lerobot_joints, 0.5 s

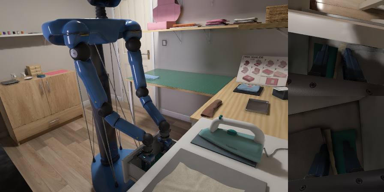R joints -23 10 53 -4 -68 -66, 407 -94 539, -5 -9 -99, -100 0 5, 30. L joints -18 8 56 -4 -68 -71, 409 125 539, -5 8 -100, 100 -1 -5, 30. Torso joints 624. Base. Camera 991 -733 1380, -62 70 -36, 76 64 -6
{"right_j1.pos": -22.6, "right_j2.pos": 10.1, "right_j3.pos": 53.2, "right_j4.pos": -3.7, "right_j5.pos": -68.1, "right_j6.pos": -65.8, "right_grip.pos": 32, "left_j1.pos": -17.9, "left_j2.pos": 8.0, "left_j3.pos": 56.0, "left_j4.pos": -4.1, "left_j5.pos": -68.2, "left_j6.pos": -70.9, "left_grip.pos": 32, "t1.pos": 623.9, "forward.pos": 0.0, "left.pos": 0.0, "turn_left.pos": 0.0}

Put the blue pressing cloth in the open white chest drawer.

{"right_j1.pos": -22.7, "right_j2.pos": 5.5, "right_j3.pos": 68.3, "right_j4.pos": -4.5, "right_j5.pos": -76.2, "right_j6.pos": -66.0, "right_grip.pos": 32, "left_j1.pos": -17.8, "left_j2.pos": 4.1, "left_j3.pos": 70.1, "left_j4.pos": -4.5, "left_j5.pos": -76.3, "left_j6.pos": -71.4, "left_grip.pos": 32, "t1.pos": 624.0, "forward.pos": 0.0, "left.pos": 0.0, "turn_left.pos": 0.0}
